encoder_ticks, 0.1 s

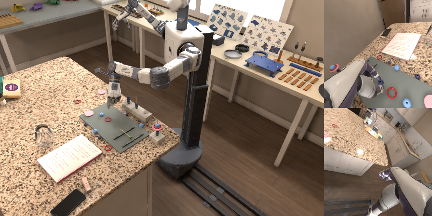R joints -32 64 75 118 84 -98 3, 338 -525 261, 0 0 -100, 100 0 0, 96, tips 15 -12 123, 21 106 124, 4 106 125, -13 107 122, -28 104 102. L joints 96 40 -103 100 -120 103 -32, 596 268 131, 27 -2 -96, -9 -100 0, 5, tips 15 -32 125, 16 -59 126, 6 -44 67, -10 -41 60, -21 -40 54. Torso joints 759. Base. Camera 717 1505 1072, -27 -74 -62, -95 32 3
1679,2778,2905,3396,3005,938,2087,96,15,-12,123,21,106,124,4,106,125,-13,107,122,-28,104,102,3138,2506,876,3187,682,3220,1687,5,15,-32,125,16,-59,126,6,-44,67,-10,-41,60,-21,-40,54,759,0,0,2048

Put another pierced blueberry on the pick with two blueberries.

1677,2773,2901,3398,3002,942,2084,96,15,-12,123,21,106,124,4,106,125,-13,107,122,-28,104,102,3215,2527,814,3320,757,3244,1786,0,16,-39,123,16,-52,124,6,-43,68,-10,-41,60,-21,-40,54,762,0,0,2048
